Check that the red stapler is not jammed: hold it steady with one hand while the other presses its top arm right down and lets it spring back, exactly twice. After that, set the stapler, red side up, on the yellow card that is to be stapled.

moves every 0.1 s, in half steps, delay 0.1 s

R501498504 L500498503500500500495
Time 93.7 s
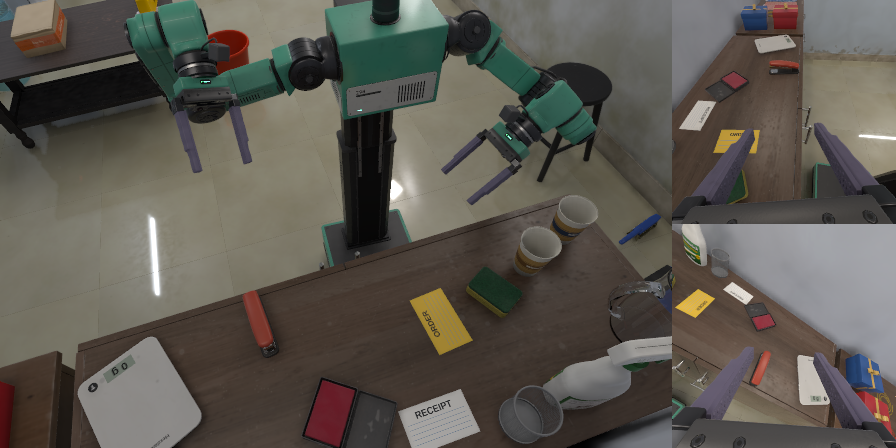C555 R445629367521564426426461446080e414652444 L554672387427561468456495589080e621675462

R500502497 L496498498
R497510487502502499497 L491500492500498500484
R492530478503504495500 L481502480500494497500
R488554473505504493497 L469502466500490497485
R486576470506506492500 L459504456500488497500
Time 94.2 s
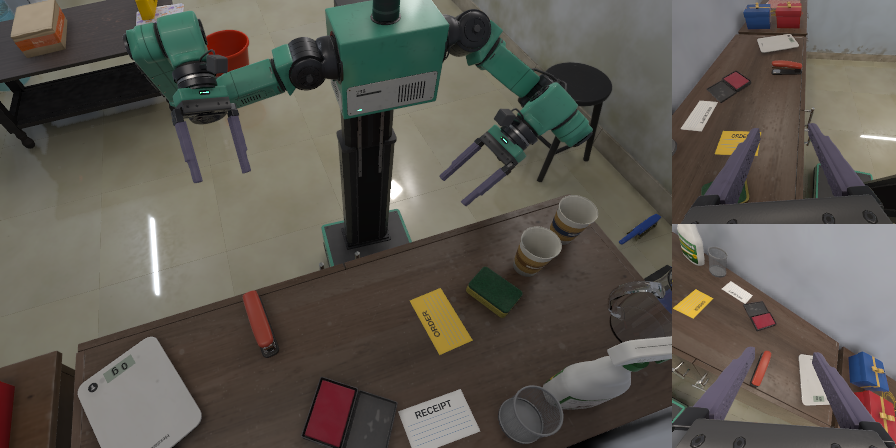C555 R444634364521564427424464446074e414654444 L551673383429562466453495588051e620675459

R487588472508508491500 L454506453500486497485
R488596476510508490500 L452508451499484496500
R492596481510506490495 L452510451499484496485
R493596482510506490500 L452514451500486497500
R493598482509508492497 L454518450500486497488
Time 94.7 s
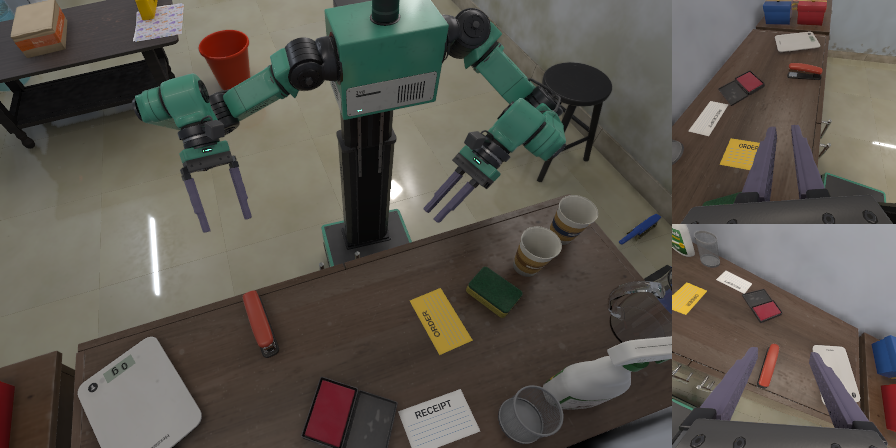C555 R441659356523569431418476449069e417668447 L538676369436564458442496581019e612674447

R493598482509508492500 L455520449499484496500
R495598484510508490500 L456524453501484494495
R496598485510508490500 L458528455500484497500
R496596485508508491500 L458532455500484497500
R497596484508508491500 L462536456499486496500
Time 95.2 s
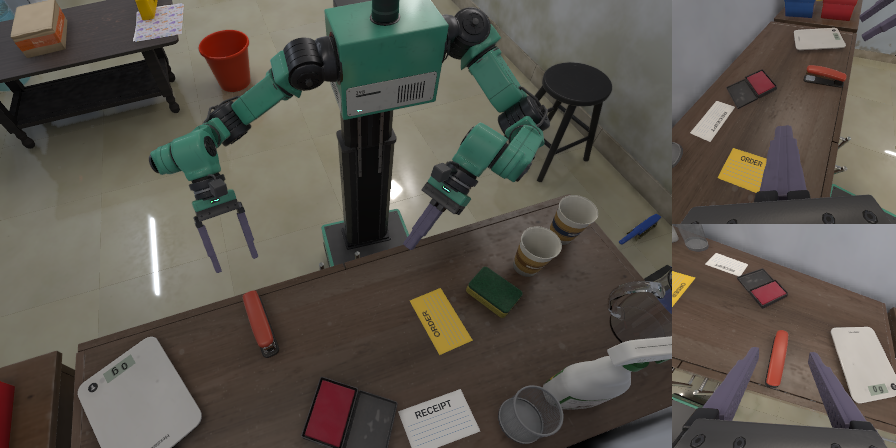C555 R439690350524573436412489454066e422679452 L524684354446567450430497572000e599672435

R500594484508508491500 L466542461499486496500
R501586486508506491500 L473544467500486497500
R503574487506506492500 L480542475500488497500
R505554491505504496500 L487534485499490498500
R506534495503504497500 L494524492499494498500
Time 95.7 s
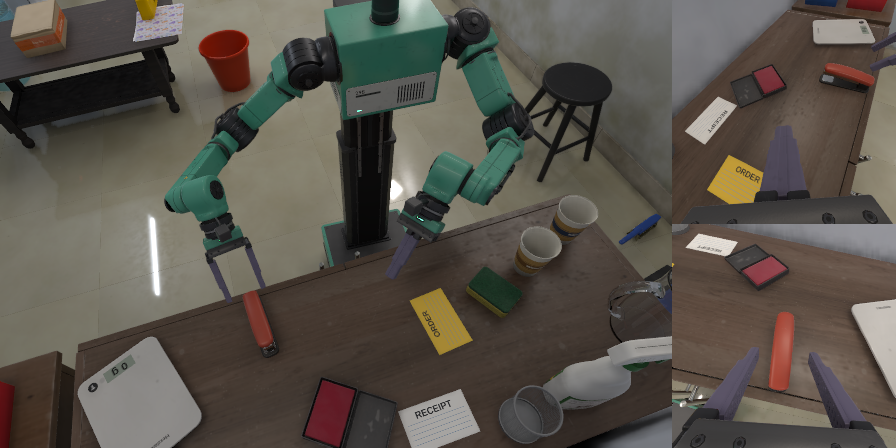C555 R439711345526575440409498458066e425683452 L517694345453569445423500564000e591673431

R504518499 L502512499
L503502503500498500500
hold
L500498503
hold
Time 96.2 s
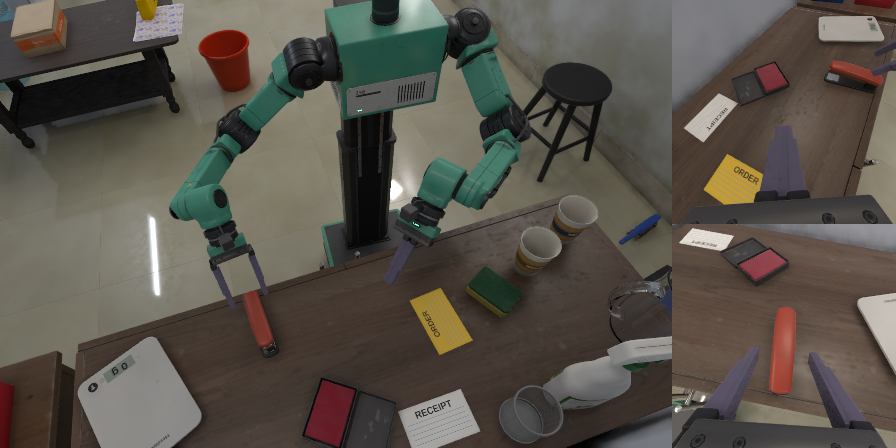C555 R439714345526576440409500459066e426684451 L516697345455570444422500562000e590673431

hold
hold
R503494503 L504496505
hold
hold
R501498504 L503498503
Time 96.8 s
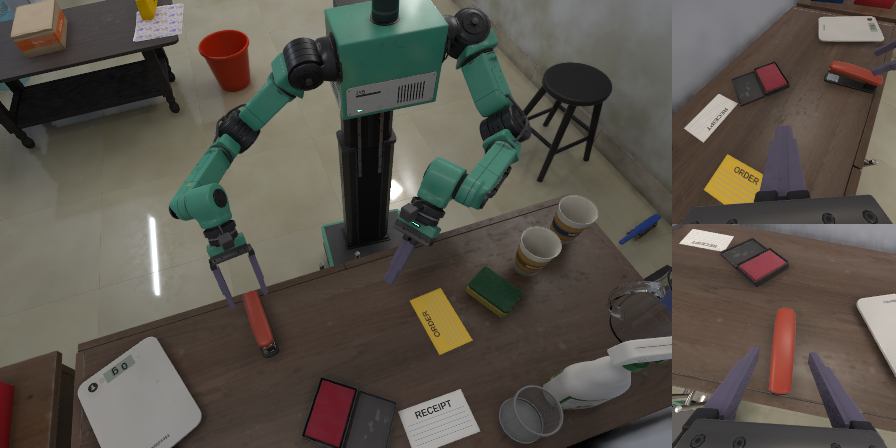C555 R439714345526576440409499459066e426684451 L516697345455570444422500562000e590673431

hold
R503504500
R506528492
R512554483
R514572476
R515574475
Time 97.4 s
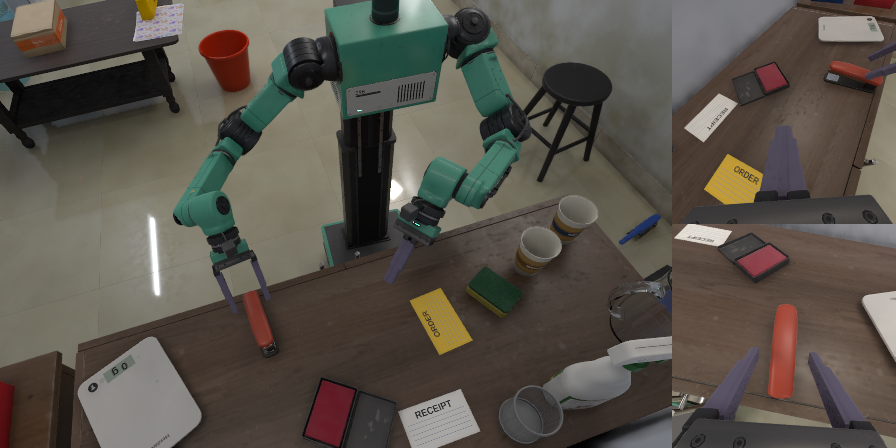C555 R441722342526576440409500459066e429687449 L516696345455570444422500562000e590673431

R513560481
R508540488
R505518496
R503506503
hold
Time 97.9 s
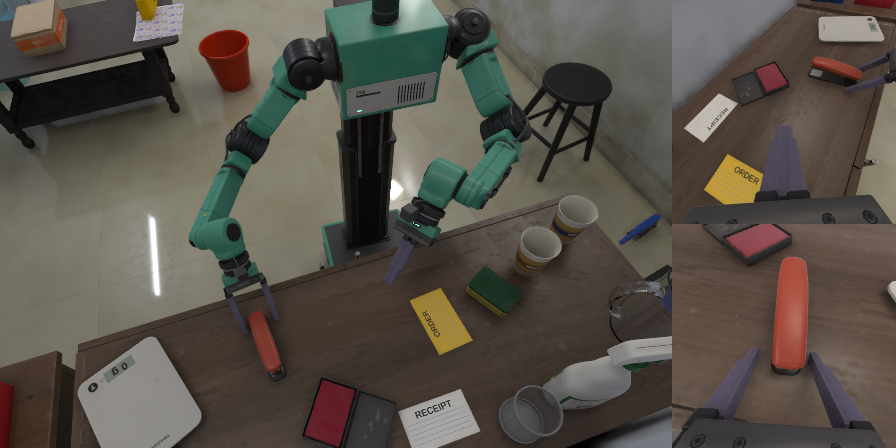C555 R443735338526576440409500459066e432689446 L516697345455570444422500562000e590673431

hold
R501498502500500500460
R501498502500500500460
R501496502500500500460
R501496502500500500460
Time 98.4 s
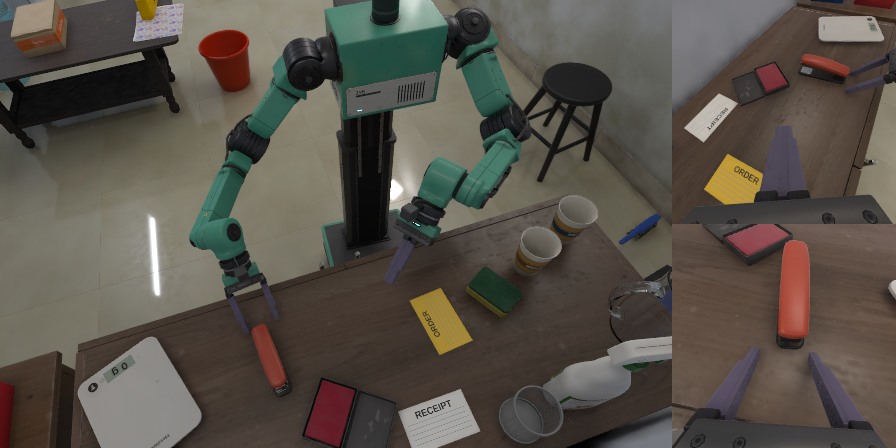C555 R443735338527576440409500459033e432689446 L516697345455570444422500562000e590673431

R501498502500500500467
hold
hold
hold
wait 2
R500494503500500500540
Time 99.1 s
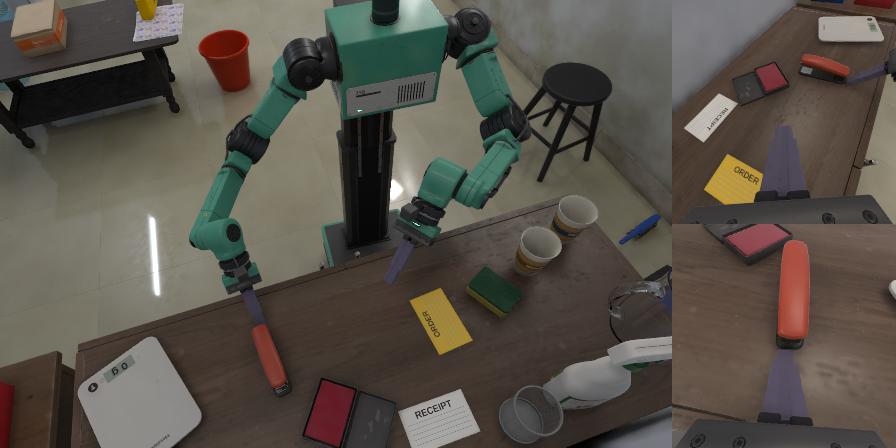C555 R443735338527576441409500459000e432689446 L516697345455570444422500562000e590673431

R498492501500498500540
R496490501500496500540
R496490501500496500540
R497490500498498501532
R500490497
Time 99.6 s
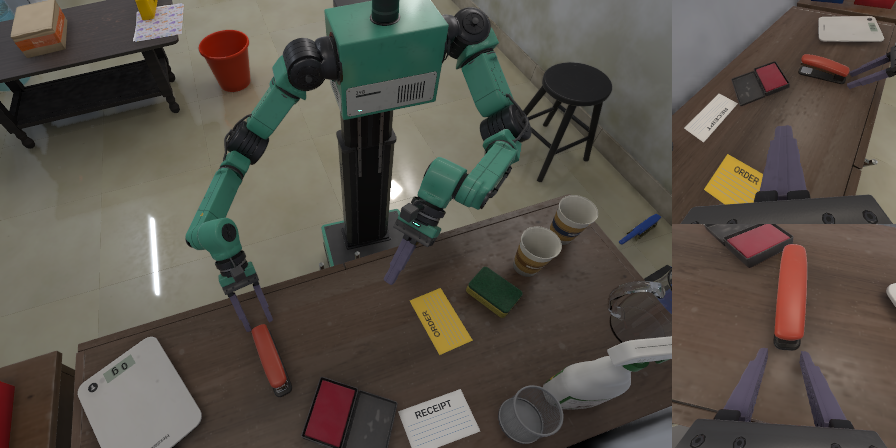C555 R441733337528576441410500457066e432688445 L516697345455570444422500562000e590673431

R507490484e512502477
R516492466
R528496449
R532500441500500500500
R532504441
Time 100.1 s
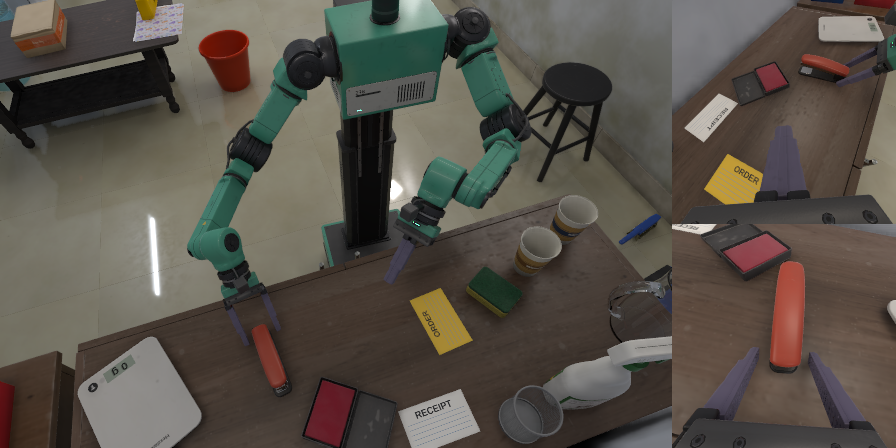C555 R445732328528576441410500457066e435688437 L516697345455570444422500562000e590673431

R528506446
R521506459
R515504477
R506502492
R503500500
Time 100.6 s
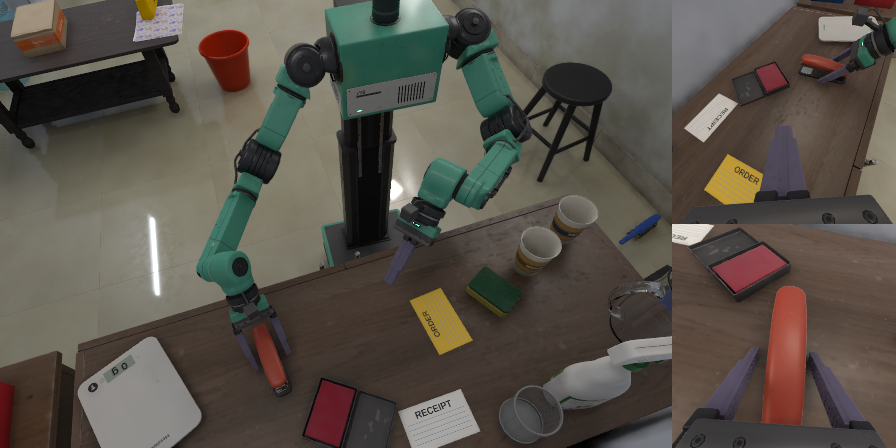C555 R451735316528576441410500457066e443684424 L516697345455570444422500562000e590673431

hold
hold
R503498503500500500460
R503498503500500500460
R503498503500500500460
R500498503500500500460
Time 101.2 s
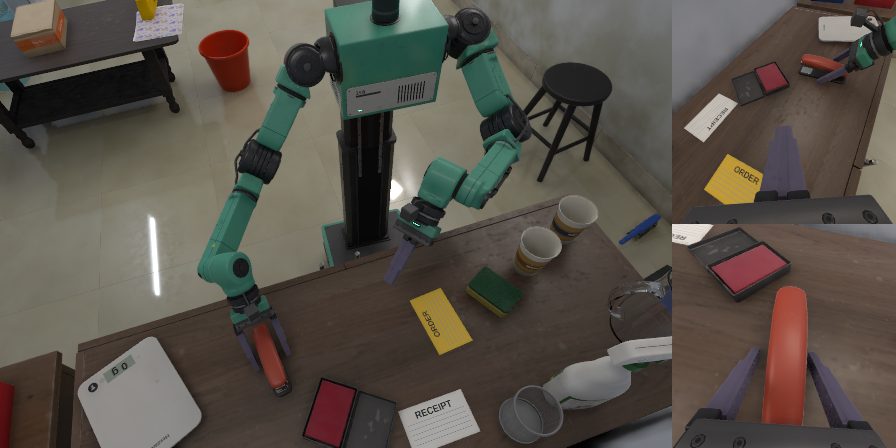C555 R451735316528576441410500457048e443684424 L516697345455570444422500562000e590673431

R501498504500500500490
R501498504500500500490
R501498502500500500490
hold
hold
hold
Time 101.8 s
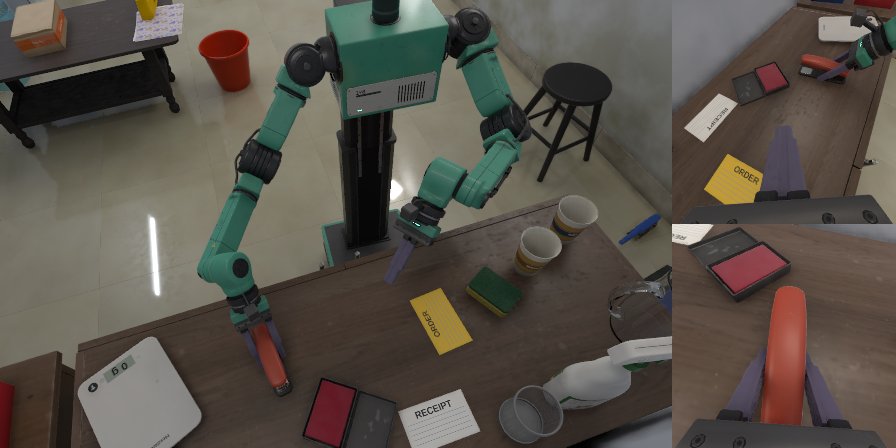C555 R451735316528576441410500457040e443684423 L516696345455570444422500562000e590673431

hold
R501498504
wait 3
R503488503
R503476503
R501462502
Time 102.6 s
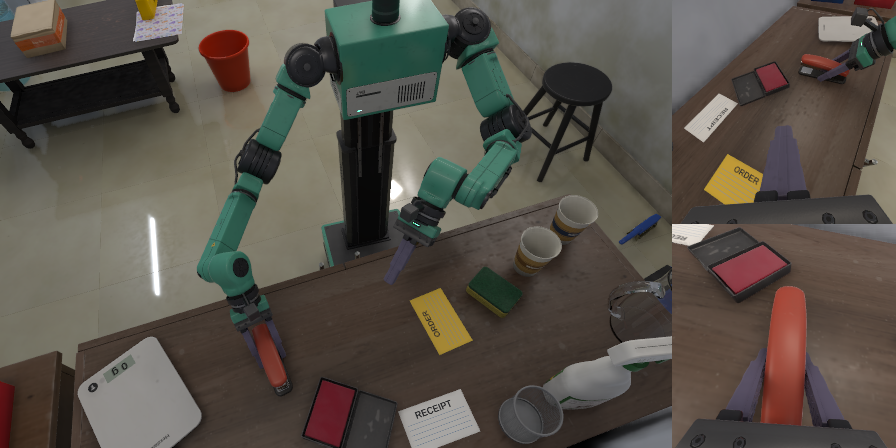C555 R451733316528576441410500457040e443684424 L516697345455570444422500562000e590673431

R501456504
R501458504
R503468503
R503480503
hold
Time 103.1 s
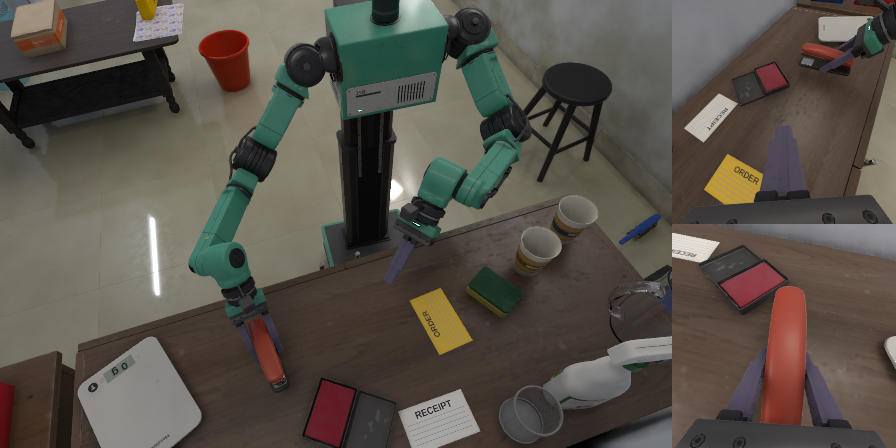C555 R451725316528576441410500457040e440682424 L516696345455570444422500562000e590673431

hold
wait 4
R504496505
hold
R501496504
hold
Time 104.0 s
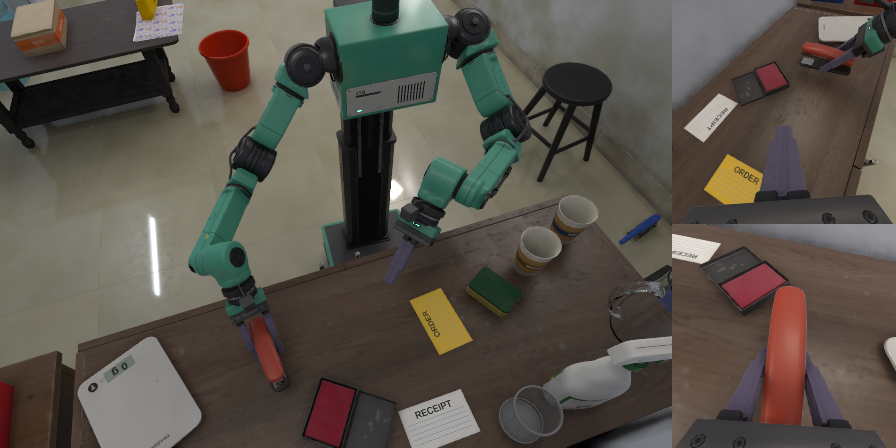C555 R451725316528576441410500457040e440682424 L516697345455570444422500562000e590673431

R504496505
R519494513e505510506
R536492525500498500500
R559490537500496500500
R578490548500494500500
R588490554499494498500
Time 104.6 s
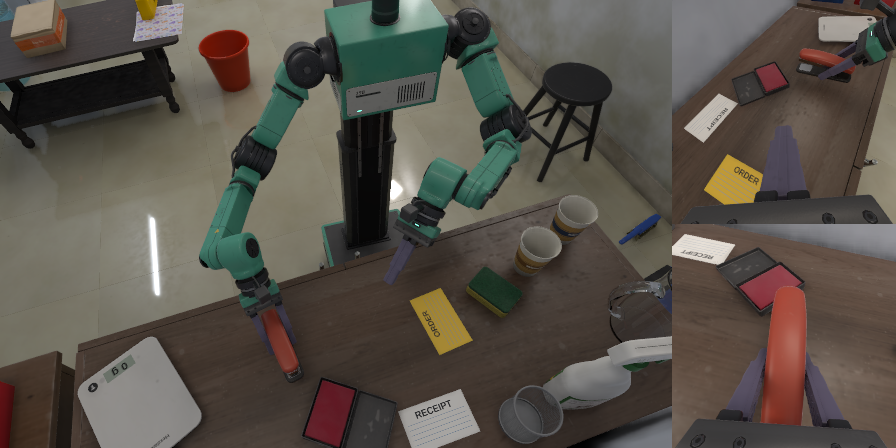C555 R463724323529576442411500455040e439686430 L516697345455570444422500562000e590673431

R592490556499494498500e503524529
R594494558500492500500e509522524
R592498556e511518520
R592504556502494499500e514518517
R591512555502492499500
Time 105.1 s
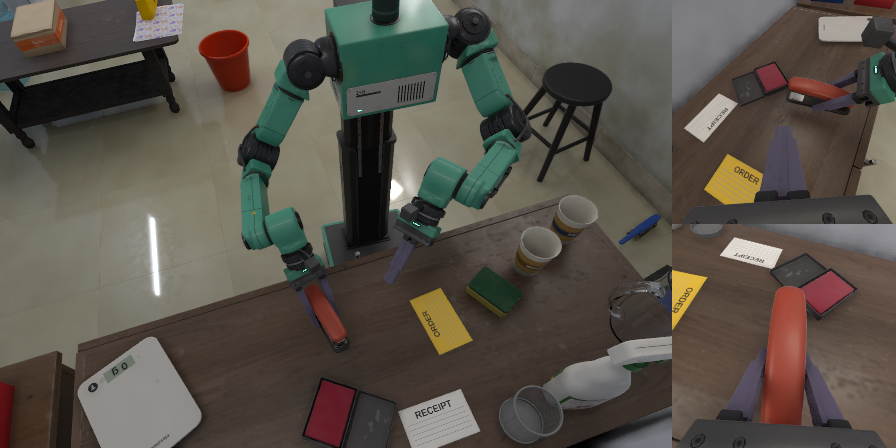C555 R487724338532576443413499450040e440692438 L516697345455570444422500562000e590673431

R585524550500492500500
R569534544 L500500503
R545534530499496498500 L492510494
R523532515 L485524484
R508522506 L477540475
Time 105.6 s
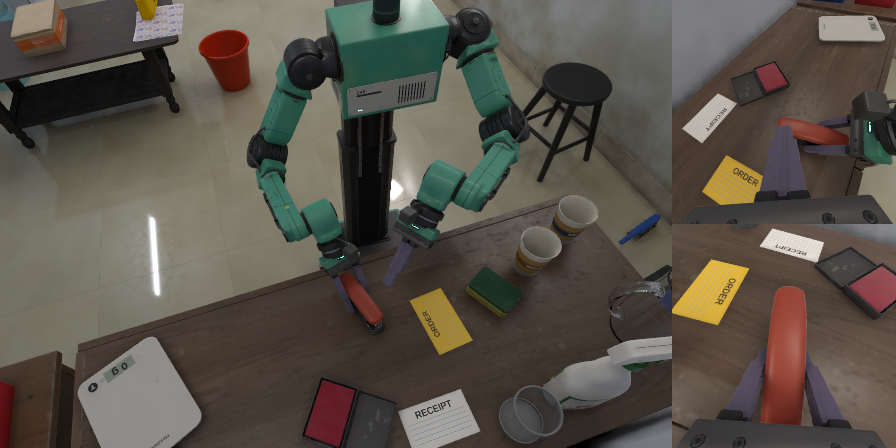C555 R502731347535576444415500447040e443696441 L515698343455570444422500562000e589673431

R501514504 L476550471
R500506503 L477554472
R500502503 L479556478
L487548487
L496538495
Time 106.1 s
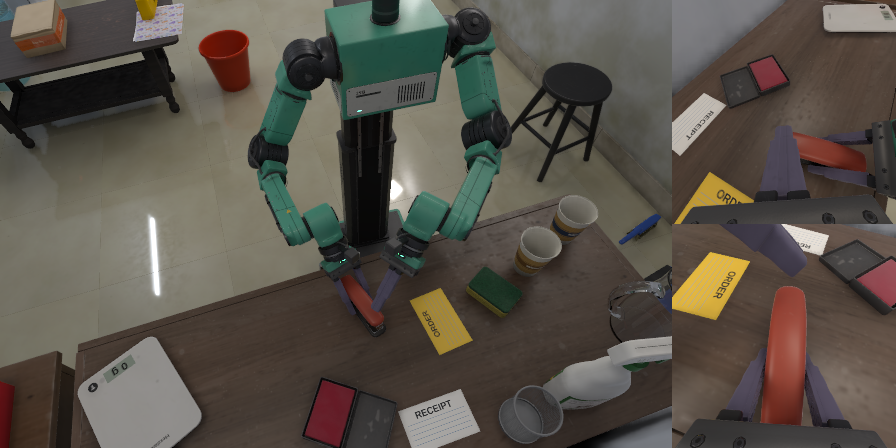C555 R502735347535576445416500446040e444696442 L509713336455570444422500563000e579674429

L500520500
hold
L503498503
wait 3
R501498502
hold
R501498502
hold
hold
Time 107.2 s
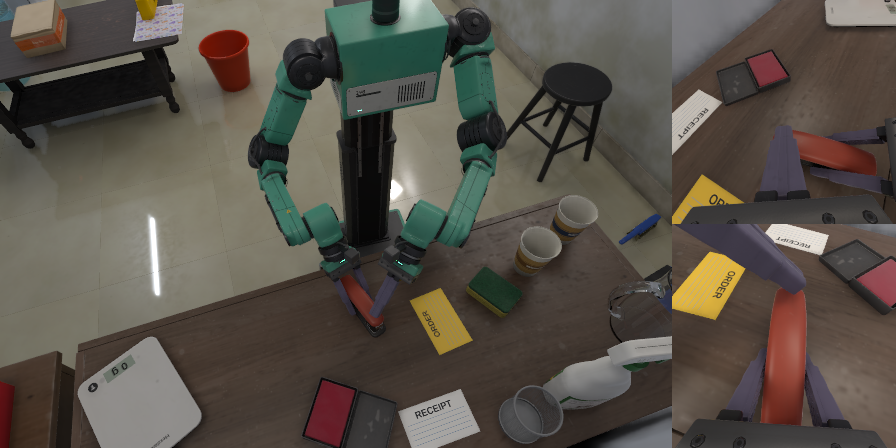C555 R502735347535576445416500446040e444696442 L509717335455570444422500562000e576675429

L500510503
L501524502
L503536503
L503542503
L505556503
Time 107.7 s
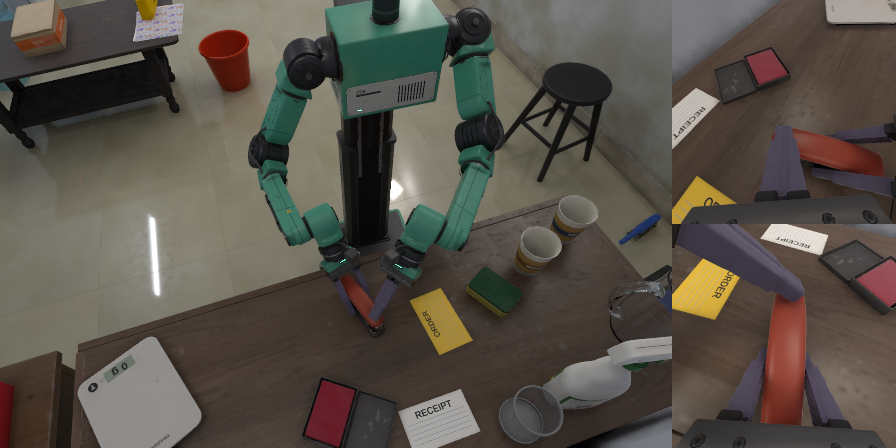C555 R502735347534576444415499447040e444696442 L508721334454568443422500562000e574677430

L508560504
L508560506
L508558509
hold
L510554515
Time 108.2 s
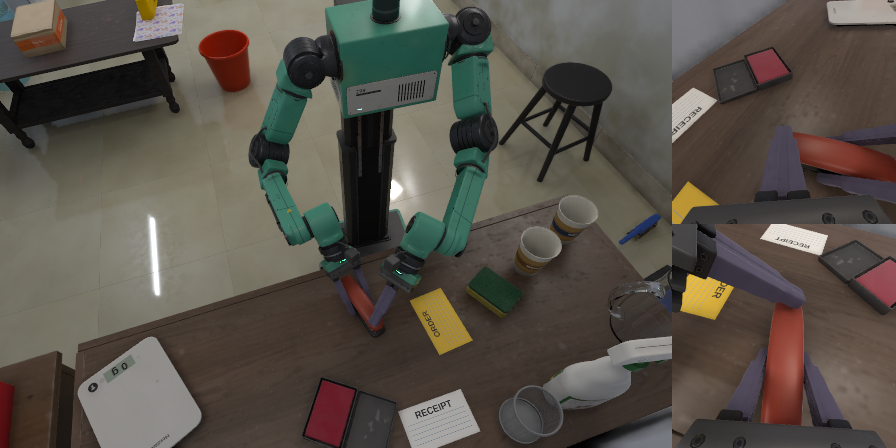C555 R502735347534576444415499447040e445696442 L508724333453565440422500562000e572678430

hold
hold
R499500498500500500500 L499500498500500500510
L499500498500500500505
L503518503
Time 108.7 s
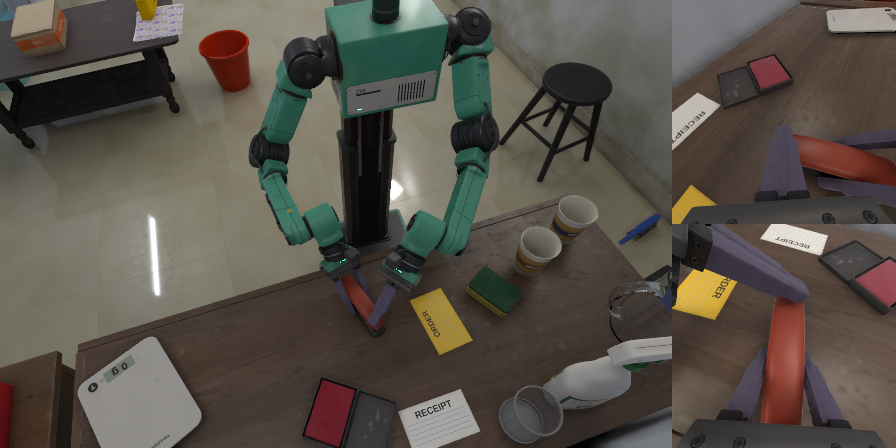C555 R502735347534575444415499447040e444697442 L507721332451562438421500562010e573678430

hold
R499500498
L508516509508500494500
L509508511509500492500
L509500514512500493500
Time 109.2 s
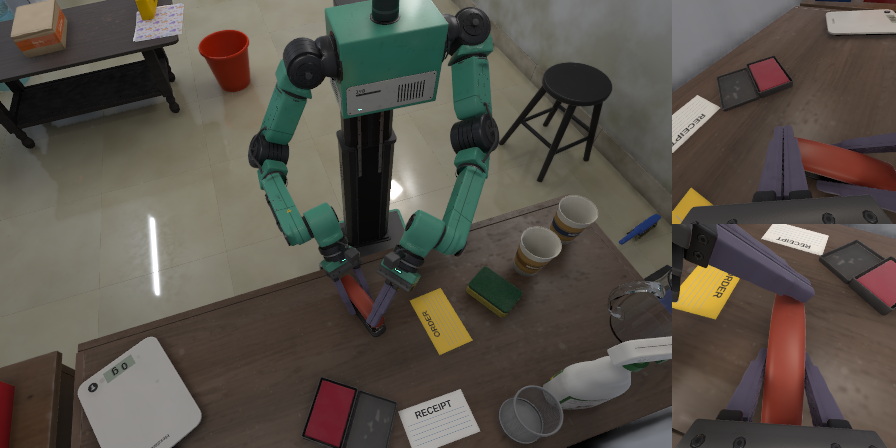C555 R502735347535576444416499446040e444696442 L507721332452563439422501562000e573677430

L511490517512500493500
L511486517509500492500
L506482511506502495500
L501484507
L499490506502500499500
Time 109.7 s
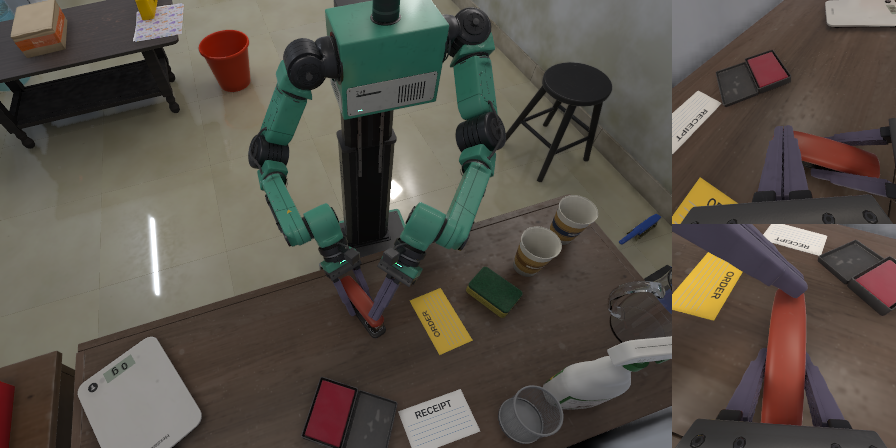C555 R502735347534575444415499447040e444696442 L508717334455569444422500563000e576675429

L501494504502500499500
hold
hold
L501510504
L502522506
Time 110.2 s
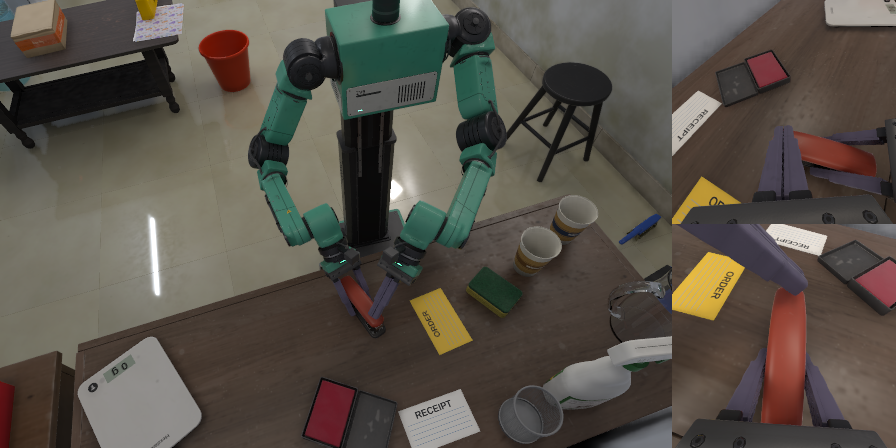C555 R502735347534575444415499447040e444696442 L508718334455570444422500563000e575675428

L504532505
L504538502
L505552503
L504556505
L505556506
